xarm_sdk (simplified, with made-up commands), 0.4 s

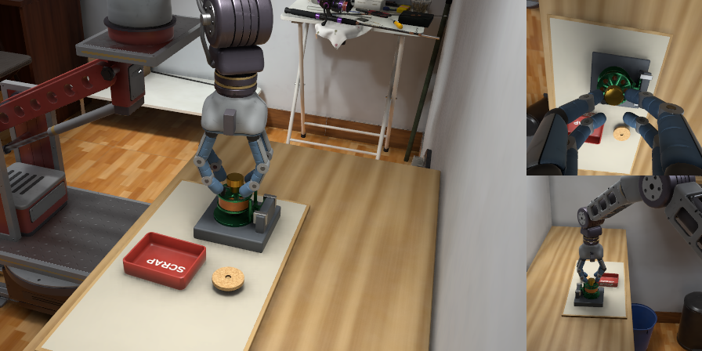R 698 -545 108, -1 0 -100, 99 16 -1, 28, tips 18 -22 147, 18 22 147, -18 20 146, -18 -20 146. Base. Camera 942 -1257 561, -23 83 -51, 96 29 4
arm.set_servo_cartesian([697.5, -544.6, 107.8, -179.7, -0.2, 99.5])
arm.set_gripper_position(187)
arm.move_thumb(18.4, -21.6, 147.0)
arm.move_index(18.4, 22.1, 146.7)
arm.move_middle(-18.4, 20.0, 146.1)
arm.move_ring(-18.4, -20.0, 146.1)
base.move(0.0, 0.0, 0.0)

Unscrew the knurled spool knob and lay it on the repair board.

arm.set_servo_cartesian([682.2, -539.3, 107.1, -179.7, 0.0, 43.7])
arm.set_gripper_position(186)
arm.move_index(18.4, 21.8, 146.8)
arm.move_middle(-18.4, 20.8, 146.3)
arm.move_ring(-18.4, -20.9, 146.3)
